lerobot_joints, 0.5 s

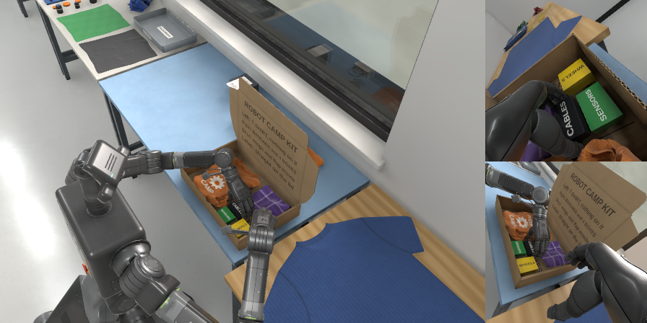R joints 49 66 -23 123 91 -71 4, 419 -223 232, 7 21 -98, 71 67 20, 84, tips 15 -3 124, 21 97 126, 4 96 125, -13 97 122, -28 98 106. L joints 57 19 -52 77 82 -74 -48, 504 9 21, -4 -8 -100, -2 100 -8, 80, tips 15 1 125, 21 -95 125, 4 -94 125, -13 -95 122, -27 -94 107. Torso joints 260. Base. Camera -56 -815 1385, 39 55 -74, 82 -57 1
{"right_j1.pos": 49.1, "right_j2.pos": 65.9, "right_j3.pos": -22.9, "right_j4.pos": 122.7, "right_j5.pos": 91.1, "right_j6.pos": -71.1, "right_j7.pos": 4.4, "right_grip.pos": 88, "right_thumb_x.pos": 15.0, "right_thumb_y.pos": -2.9, "right_thumb_z.pos": 124.3, "right_index_x.pos": 21.2, "right_index_y.pos": 96.6, "right_index_z.pos": 125.7, "right_middle_x.pos": 4.1, "right_middle_y.pos": 96.2, "right_middle_z.pos": 125.2, "right_ring_x.pos": -12.6, "right_ring_y.pos": 96.6, "right_ring_z.pos": 122.0, "right_little_x.pos": -27.7, "right_little_y.pos": 97.6, "right_little_z.pos": 105.8, "left_j1.pos": 57.2, "left_j2.pos": 19.2, "left_j3.pos": -52.1, "left_j4.pos": 76.6, "left_j5.pos": 82.4, "left_j6.pos": -74.3, "left_j7.pos": -48.3, "left_grip.pos": 84, "left_thumb_x.pos": 14.9, "left_thumb_y.pos": 1.1, "left_thumb_z.pos": 124.5, "left_index_x.pos": 20.9, "left_index_y.pos": -94.7, "left_index_z.pos": 125.2, "left_middle_x.pos": 4.1, "left_middle_y.pos": -94.2, "left_middle_z.pos": 125.4, "left_ring_x.pos": -12.7, "left_ring_y.pos": -94.5, "left_ring_z.pos": 121.8, "left_little_x.pos": -27.0, "left_little_y.pos": -93.9, "left_little_z.pos": 107.4, "t1.pos": 260.5, "forward.pos": 0.0, "left.pos": 0.0, "turn_left.pos": 0.0}

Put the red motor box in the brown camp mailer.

{"right_j1.pos": 49.1, "right_j2.pos": 65.9, "right_j3.pos": -22.8, "right_j4.pos": 122.7, "right_j5.pos": 91.1, "right_j6.pos": -71.1, "right_j7.pos": 4.4, "right_grip.pos": 88, "right_thumb_x.pos": 15.2, "right_thumb_y.pos": -2.2, "right_thumb_z.pos": 124.3, "right_index_x.pos": 21.2, "right_index_y.pos": 96.6, "right_index_z.pos": 125.7, "right_middle_x.pos": 4.1, "right_middle_y.pos": 95.9, "right_middle_z.pos": 125.2, "right_ring_x.pos": -12.5, "right_ring_y.pos": 96.3, "right_ring_z.pos": 122.0, "right_little_x.pos": -27.7, "right_little_y.pos": 97.6, "right_little_z.pos": 105.7, "left_j1.pos": 60.4, "left_j2.pos": 19.6, "left_j3.pos": -50.8, "left_j4.pos": 79.2, "left_j5.pos": 83.4, "left_j6.pos": -77.6, "left_j7.pos": -44.3, "left_grip.pos": 84, "left_thumb_x.pos": 15.0, "left_thumb_y.pos": 1.3, "left_thumb_z.pos": 124.5, "left_index_x.pos": 20.9, "left_index_y.pos": -94.4, "left_index_z.pos": 125.2, "left_middle_x.pos": 4.1, "left_middle_y.pos": -93.9, "left_middle_z.pos": 125.3, "left_ring_x.pos": -12.6, "left_ring_y.pos": -94.0, "left_ring_z.pos": 121.8, "left_little_x.pos": -27.4, "left_little_y.pos": -95.9, "left_little_z.pos": 106.7, "t1.pos": 260.5, "forward.pos": 0.0, "left.pos": 0.0, "turn_left.pos": 0.0}
